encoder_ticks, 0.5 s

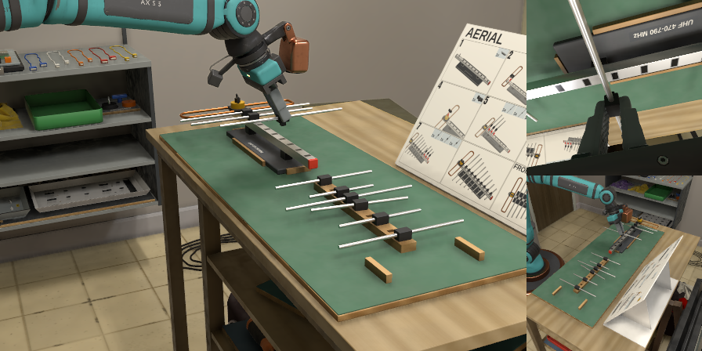R joints -15 3 98 -10 54 22, 764 156 114, 44 -3 -90, 5 100 -1, 14. Base. Camera 145 -1099 502, 39 85 -35, 91 -42 -3
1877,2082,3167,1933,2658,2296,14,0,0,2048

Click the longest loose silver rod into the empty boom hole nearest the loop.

1770,2130,3120,1885,2679,2421,0,0,0,2048
